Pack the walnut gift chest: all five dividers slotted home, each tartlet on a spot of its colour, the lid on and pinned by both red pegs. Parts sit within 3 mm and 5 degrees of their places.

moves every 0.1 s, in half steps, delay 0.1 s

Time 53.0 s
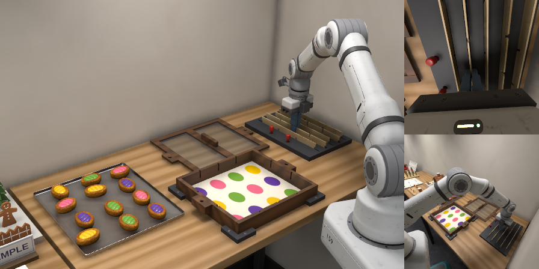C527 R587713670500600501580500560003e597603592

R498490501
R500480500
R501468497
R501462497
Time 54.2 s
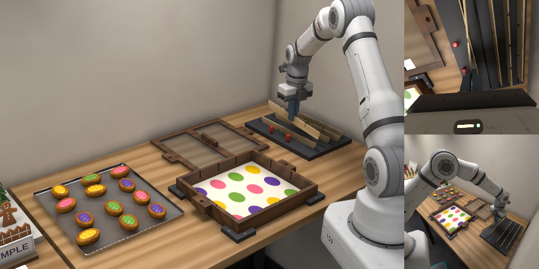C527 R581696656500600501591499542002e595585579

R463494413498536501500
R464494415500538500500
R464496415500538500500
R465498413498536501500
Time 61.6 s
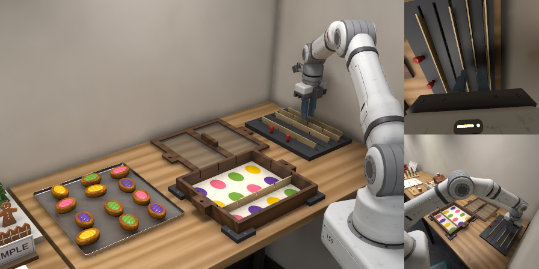C527 R599703679500600500583500556022e604604594

R505502507502494499500
hold
R500500500500500500500
hold
hold
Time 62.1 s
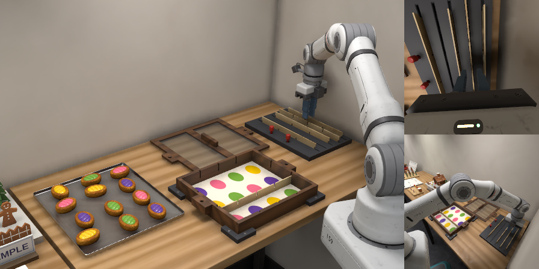C527 R600704681500600501580499560022e604607595

R500514500
R501528502
R499534503
R498530501
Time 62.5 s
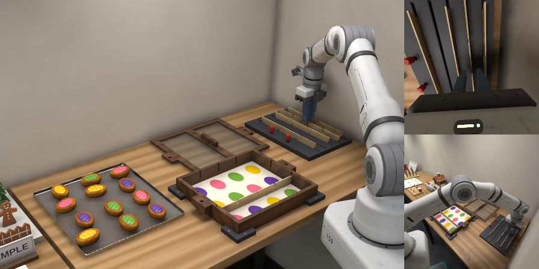C527 R600708681500600501580500560022e604609596

R499522498
R500518500
R500510500
hold
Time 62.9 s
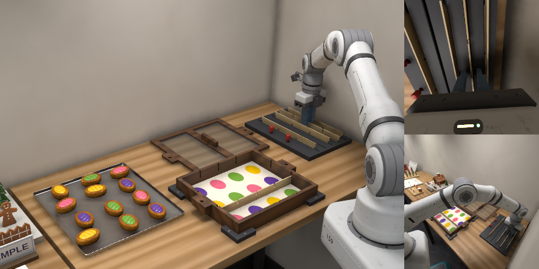C527 R600713681500600501580500560022e604612597

R500498500
R500500500500500500478
hold
hold
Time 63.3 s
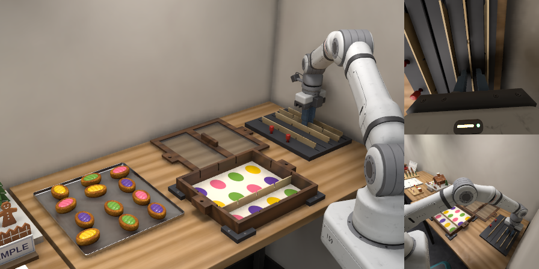C527 R600713681500600501580499560016e604612597

hold
hold
hold
R500498500
R500490500
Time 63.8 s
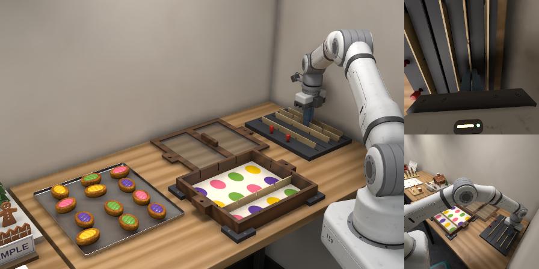C527 R600713681500600501580499560002e604612597

R500478500
R500468500
R500462500
R500456500
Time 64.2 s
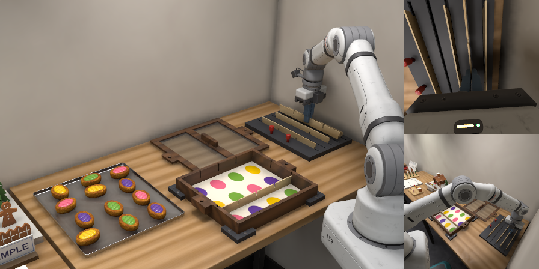C527 R600708681500600501580499560002e604610596

R496452495
R483456474500510500500
R465466449500520500500
R450476430500528500500
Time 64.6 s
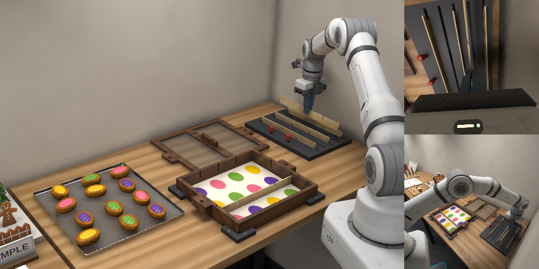C527 R598698677500600501583499556002e604603593

R443484422498534501500
R442490419498538501500
R441492417498538501500
R441494417498536501500
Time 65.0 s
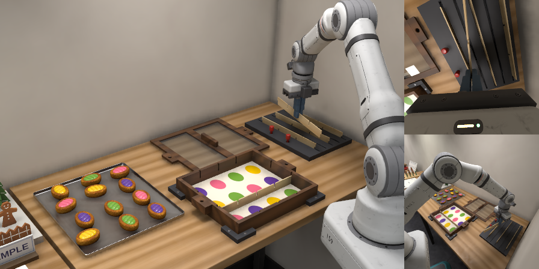C527 R585695660500600501595500532002e598589583

R442496419498536501500
R442498419498536501500
R439498417500536500500
R439498417500536500500
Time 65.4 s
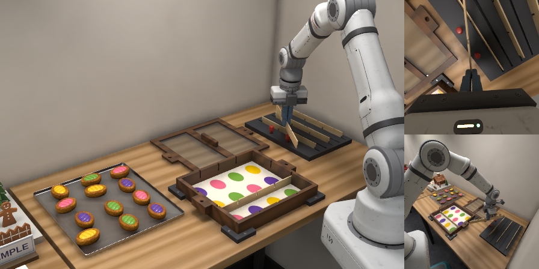C527 R572695642500600501600500505002e592579572

R442500419498538501500
R442502419498538501500
R442502419498536501500
R441502417500536500500
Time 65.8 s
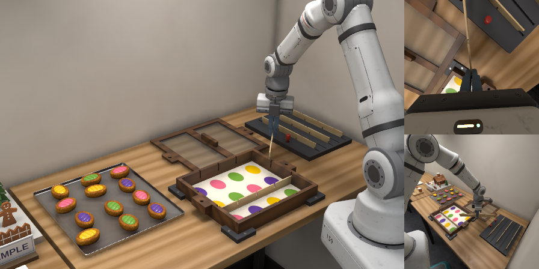C527 R559695624500600501597500477002e586573563

R441502417500538500500
R442504419498538501500
R442506419498536501500
R440508419500536500500
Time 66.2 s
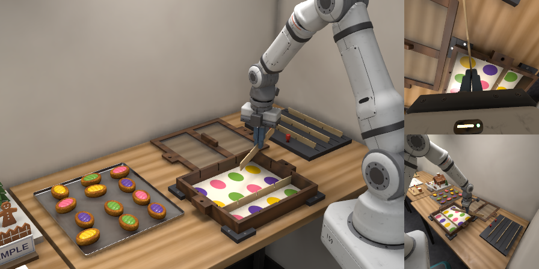C527 R546696607500600501587500451002e581569554

R442508419500536500500
R446512425499538503500
R454512436499536503500
R467510454500528500500
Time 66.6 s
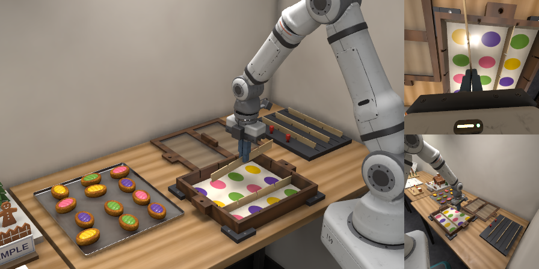C527 R534698590500600501571501429002e574567546

R481508471500520500500
R492506488498512501500
hold
hold
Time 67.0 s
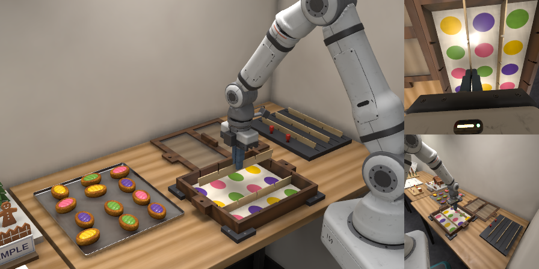C527 R530699584500600500561500421002e571568543

hold
R500510500
R501520502
R499522503502500499500
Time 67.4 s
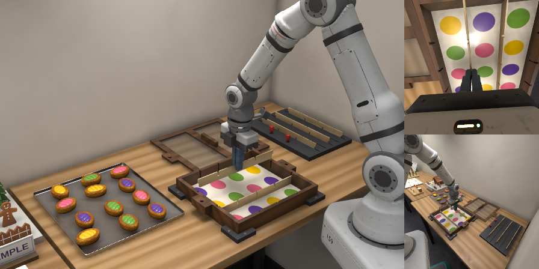C527 R530701585500600500561500421002e571568544

R501518502
R500518500
R500520500
R500524500
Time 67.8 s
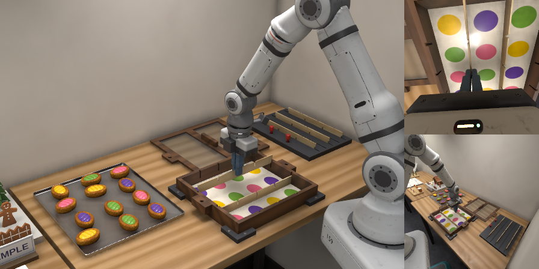C527 R530705585500600501561501421002e568570546

R500526500
R500526500
R500522500
R500518500
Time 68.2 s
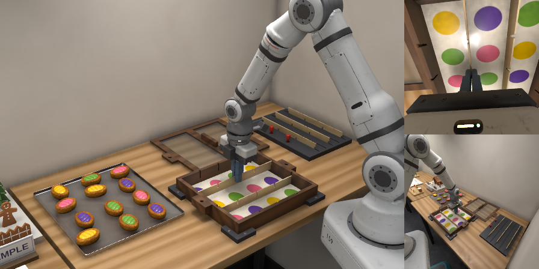C527 R530711585500600501561501421002e566573549

R500516500
R499514498
hold
hold
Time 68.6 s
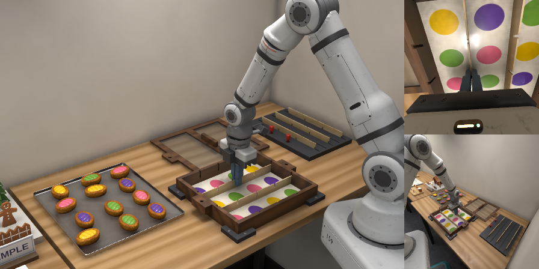C527 R530713585500600501561501421002e564575550

R500502500498500501519
hold
hold
hold
